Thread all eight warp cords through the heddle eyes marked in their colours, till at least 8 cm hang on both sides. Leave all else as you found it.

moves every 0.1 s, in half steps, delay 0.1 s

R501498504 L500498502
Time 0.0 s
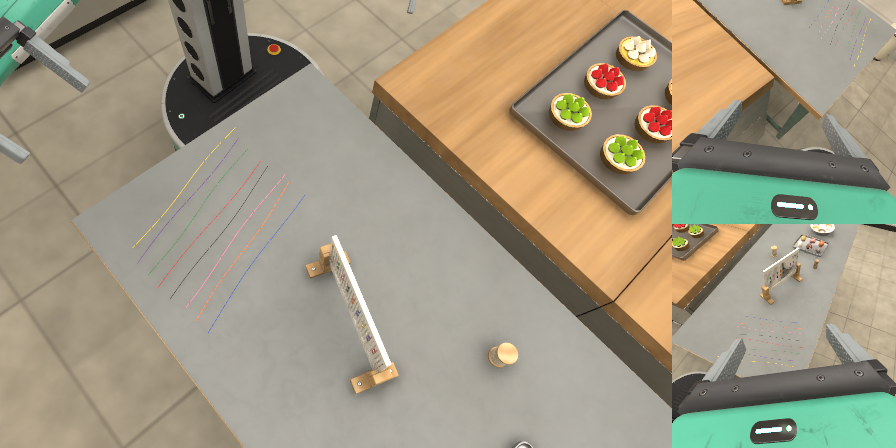C567 R427623336572561467470484406110e355671383 L532671439483565426402496519110e595686538

hold
R502500502500498500500
R506504501500496502500
R512510500502492502500e507502495
R518516497504488501500e513506491
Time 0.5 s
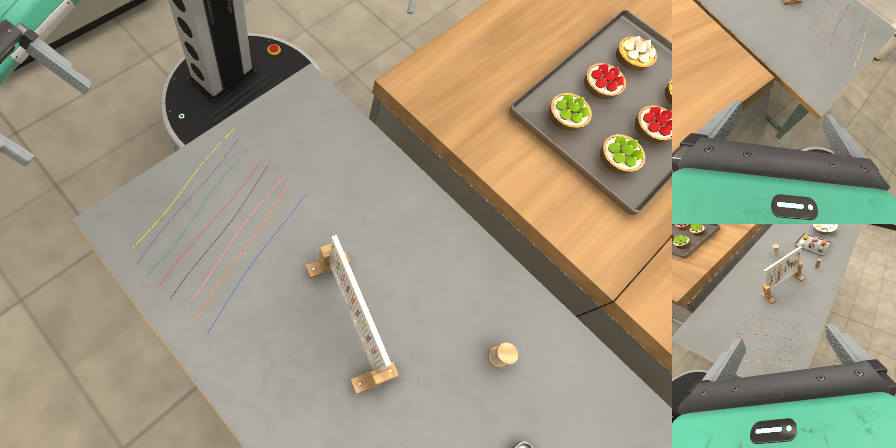C567 R428624335572562469473485405110e355671383 L532671439483565426402496519110e595686538

R521520494504486501500e513506491
R526524495505484503500e513504491
R532528496505482503500e516504489
R536532495505478503500e520504486
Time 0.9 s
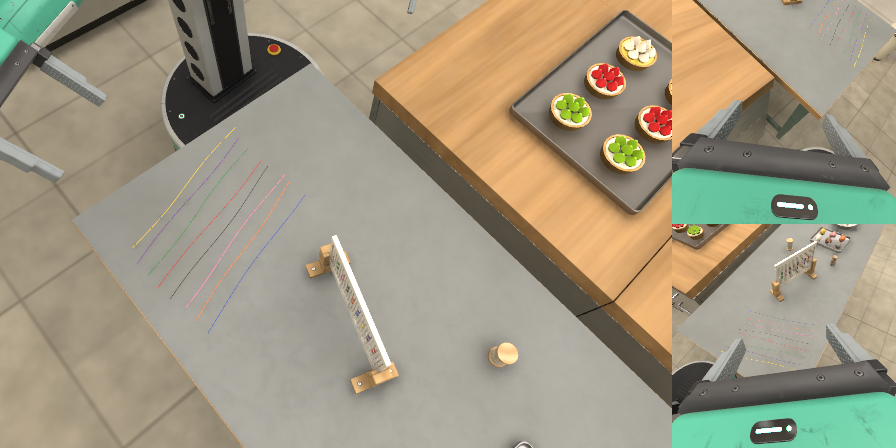C567 R433629333574564480484488402110e358672381 L532671439483565426402496519110e595686538

R542536496507474503500e525504483
R546538497507472503500e527504483
R549540499507472503500e527502483
R551540500506470501500e527502483
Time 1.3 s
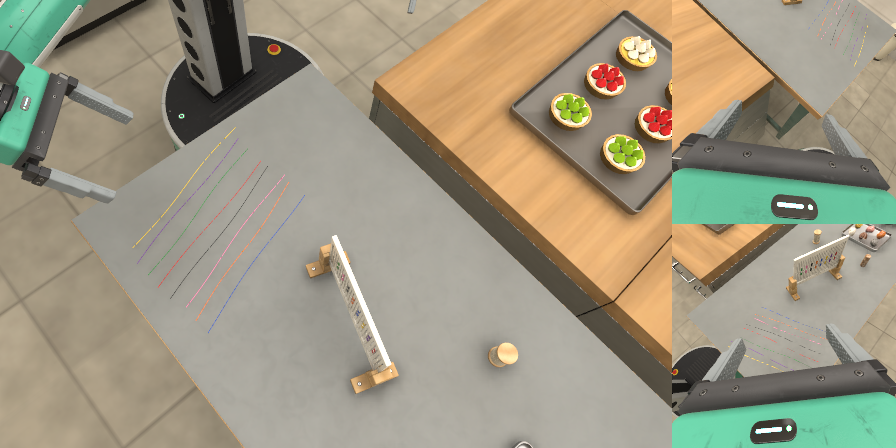C567 R444639332574567500506493400110e364673377 L532671439483565426402496519110e595685538

R555540502506468501500e533500479
R558540503506468501500e534494477
R560540505506468501500e536494477
R558540507506466499500e538492476
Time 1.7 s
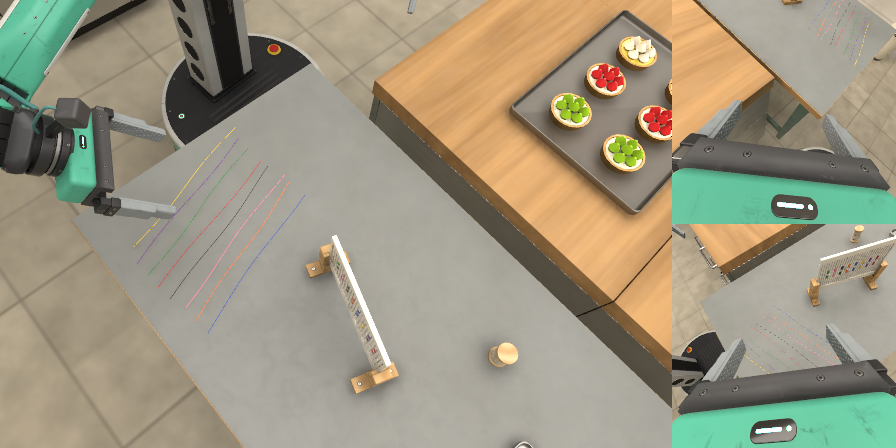C567 R456648332571567522530499405110e371672373 L532671439483565426402496519110e595686538

R558540507506466499500e539492478
R556538507504468499500e541488478
R555534510504470497500e539486478
R553532510504472497500e539482478
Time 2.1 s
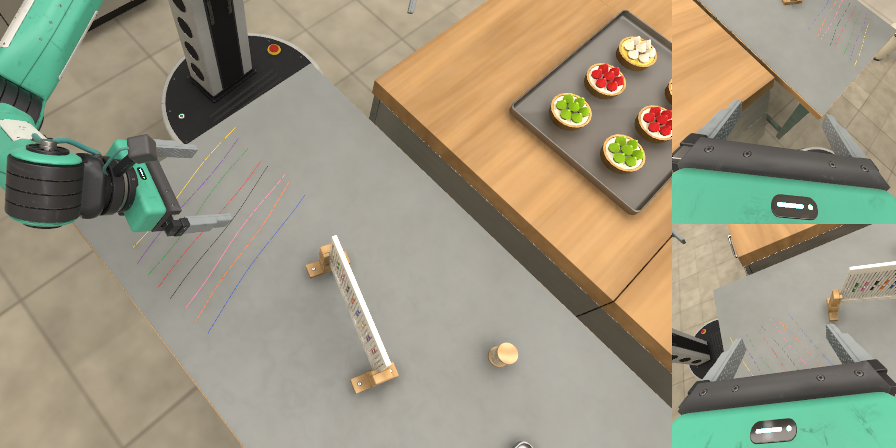C567 R469657333564565541553502415110e380669368 L532671439483565426402496519110e595685538

R547530509504474499500e539478478
R542528508502474498500e537476481
R538526505502476498500e535476483
R533522504502480498500e533472483
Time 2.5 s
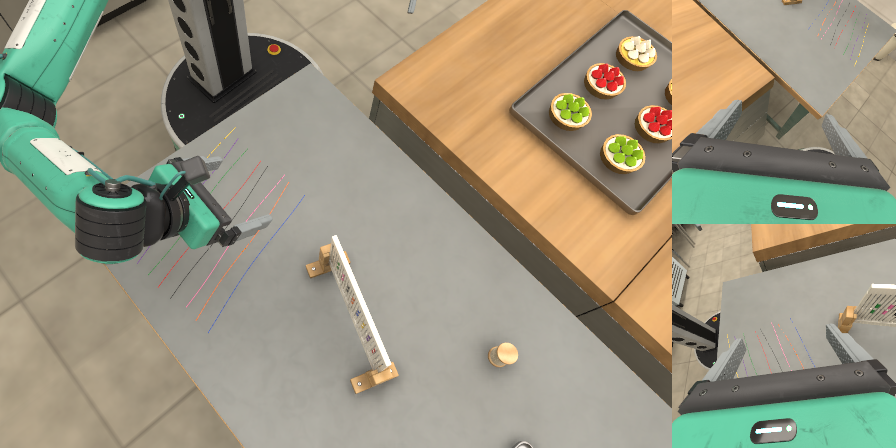C567 R478663334556563554567503426110e385666365 L532671439483565426402496519110e595685537

R529520501500482500500e532472486
R522518500498482500500e532470486
R518514499498484498500e526470489
R514510497498488498500e524472489
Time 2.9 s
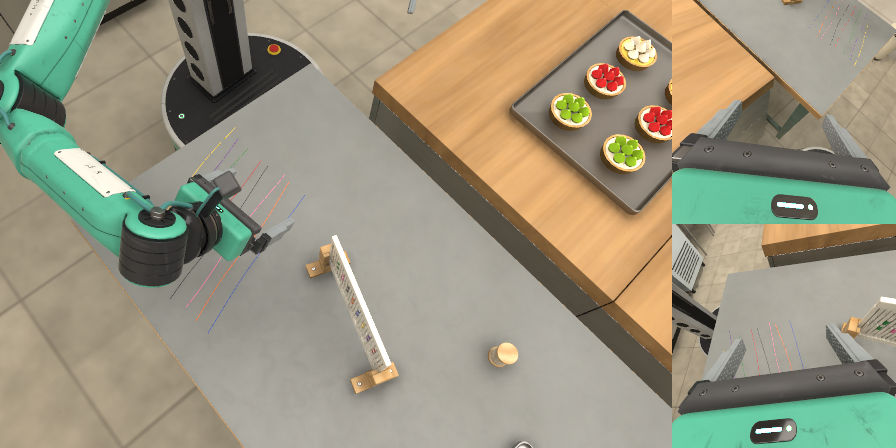C567 R484668333547563562578502438110e393658361 L532671439483565426402496519110e595685537

R511508496498490498500e523476492
R509506494498492500500e519474494
R505504493498492500500e519474494
R501502494498494498500e519480492
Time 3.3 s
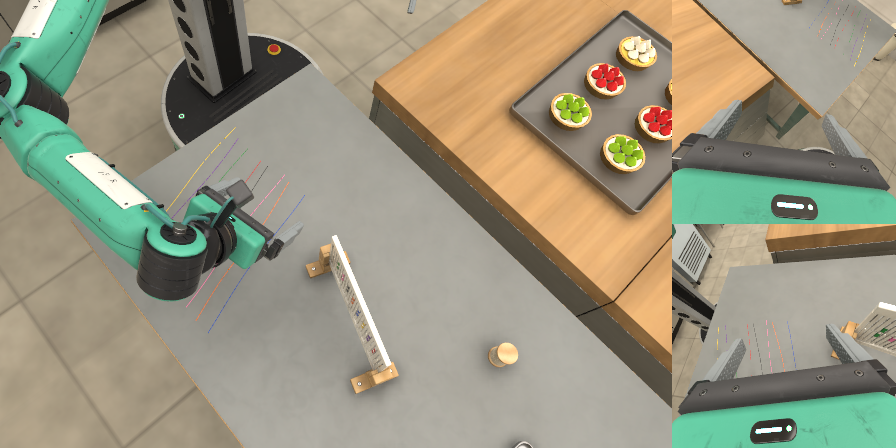C567 R486670331543563564582501443110e396652360 L532671439483565426402496519110e595686537

R501502496498496498500e513484495
R501500496498496500500e514484497
R500498498498498500500
R500498500
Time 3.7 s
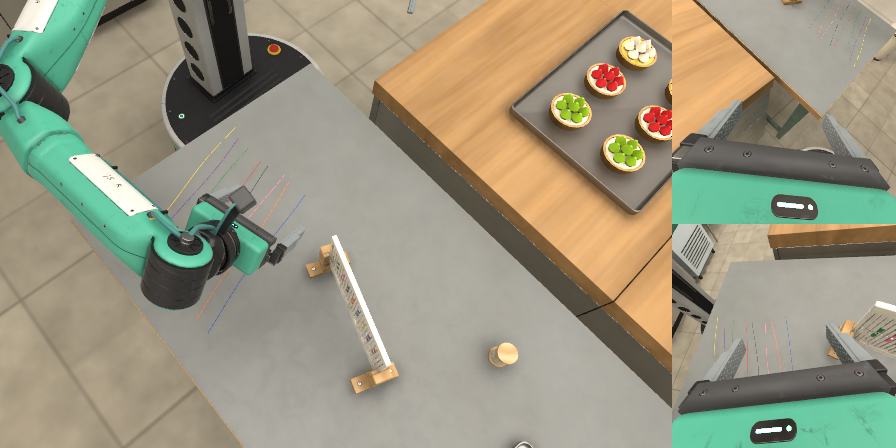C567 R486671330542564565584500445110e398649359 L532671439483565426402496519110e595685538

hold
hold
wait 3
R501496506
R501494506
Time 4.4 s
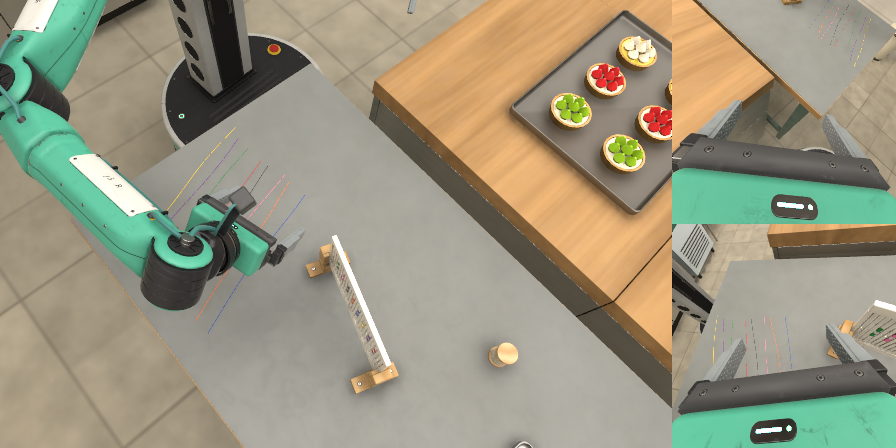C567 R486671330542564565584500445110e398649360 L532671439483565426402496519110e595685538

hold
hold
hold
R501504506500500500460
R502508508500500500460
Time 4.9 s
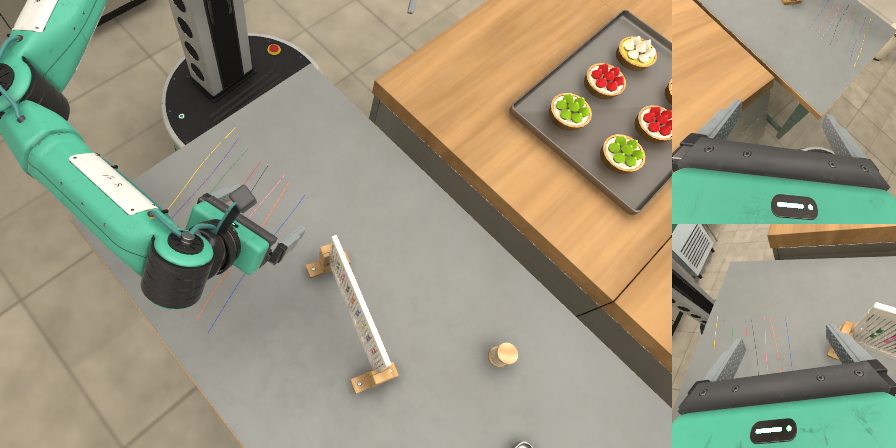C567 R486671330542564565584500445110e398649360 L532671439483565426402496519110e595685538

R502512510498500500460
R504514509498500500460
R504516509500500500460
R504516509500500500460
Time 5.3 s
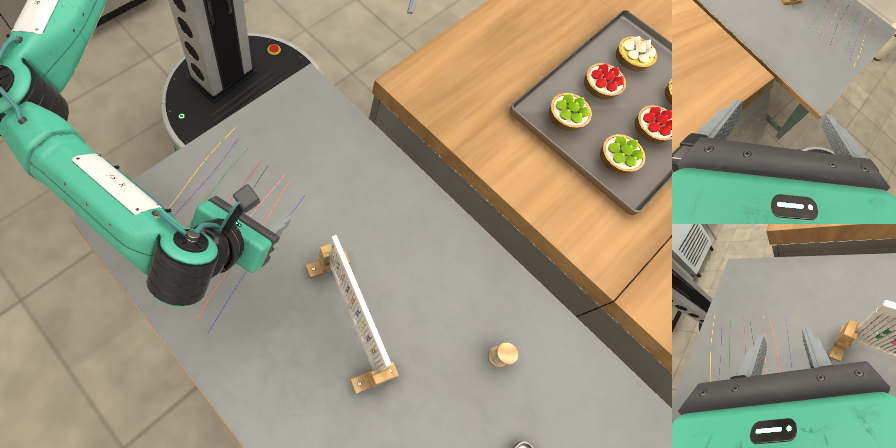C567 R487675332542564564584500445029e397650360 L532671439483565426402496519110e595685538

R504514509500500500471
R504514509
R504514509
R504516509
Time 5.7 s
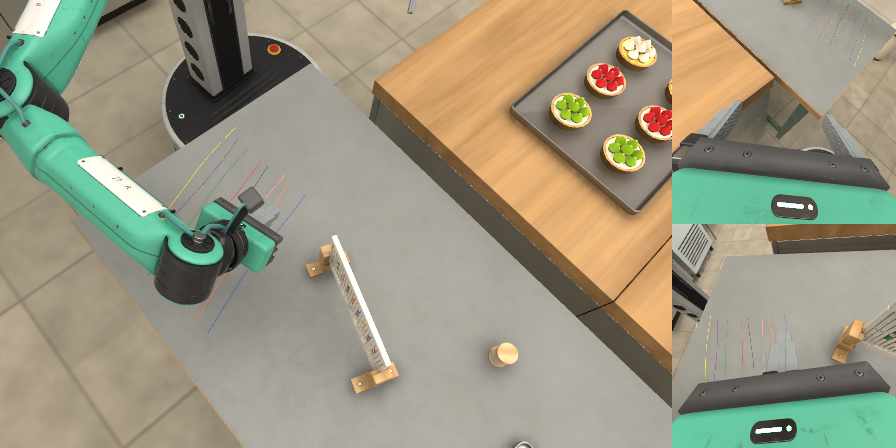C567 R488678333542564564584500445000e396652360 L532671439483565426402496519110e595685538

R504516511
R504514511500500500510
R503512507500500500509
R503510507
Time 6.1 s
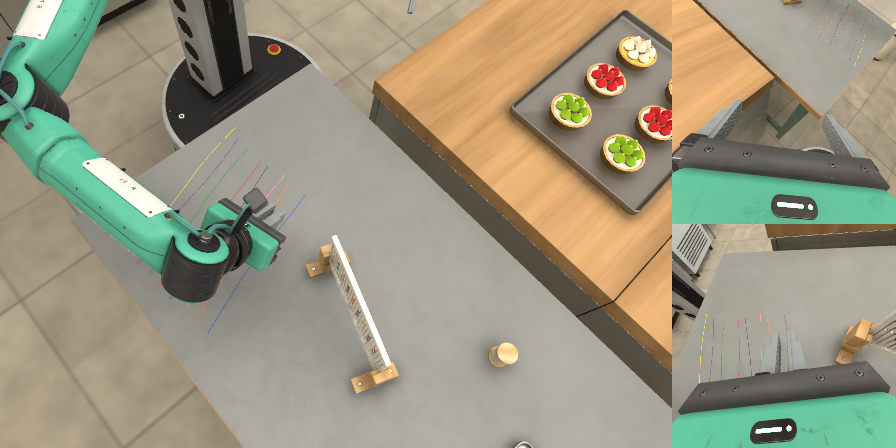C567 R489682335542564565584500445010e396653360 L532671439483565426402496519110e595685538

hold
R501500504
hold
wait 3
R504508509
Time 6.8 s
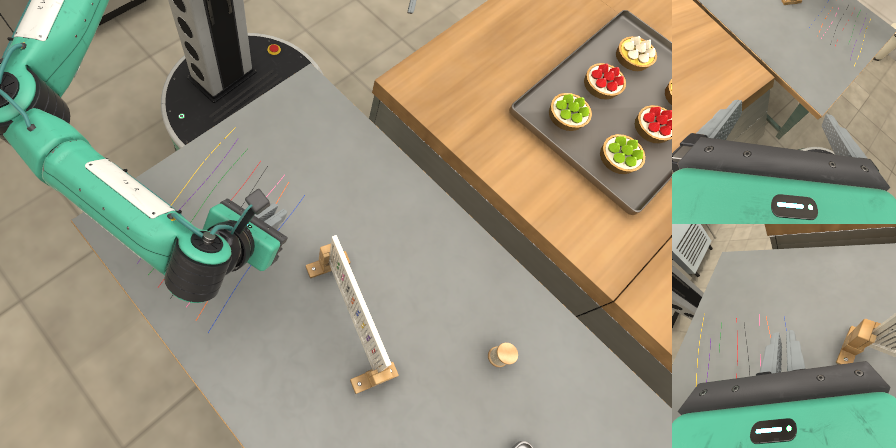C567 R489683335542564565584500445008e396654360 L532671439483565426402496519110e595685538

R507522515
R510534522500498500500e504506499
R515542526
R518546529
